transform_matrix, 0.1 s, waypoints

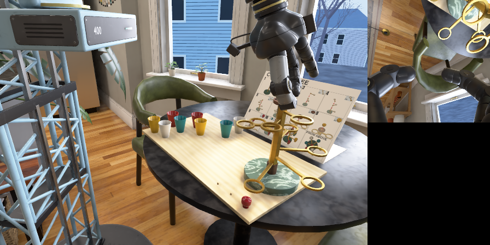R 621 -68 355, 37 -5 -93, 38 92 11, 40, tips 0 -33 158, 30 125 157, 0 31 160, -30 124 157. Base. Camera 452 -563 513, -11 91 -41, 99 12 -1
matrix: -0.844 0.384 0.374 0.621 0.395 0.917 -0.050 -0.068 -0.362 0.106 -0.926 0.355; gripper: 0.040; thumb: 0.000 -0.033 0.158; index: 0.030 0.125 0.157; middle: 0.000 0.031 0.160; ring: -0.030 0.124 0.157
base: 0.000 0.000 0.000

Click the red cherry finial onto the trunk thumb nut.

matrix: -0.924 0.230 0.305 0.603 0.226 0.973 -0.048 -0.069 -0.308 0.025 -0.951 0.358; thumb: 0.000 -0.032 0.157; middle: 0.000 0.030 0.160
base: 0.000 -0.001 -0.001
